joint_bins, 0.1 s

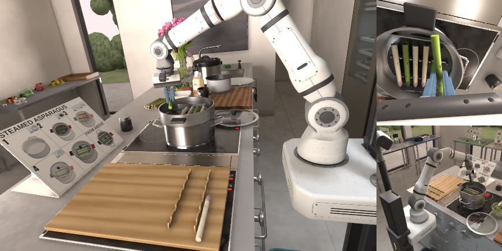R joints 10 25 89 -14 61 71, 621 -145 1130, 6 -22 -97, 97 26 0, 12. Torso joints 549. Base. Camera 286 784 1419, 26 -88 -39, -97 -23 -11

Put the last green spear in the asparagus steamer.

132 129 127 128 130 137 22 128 128 128 128
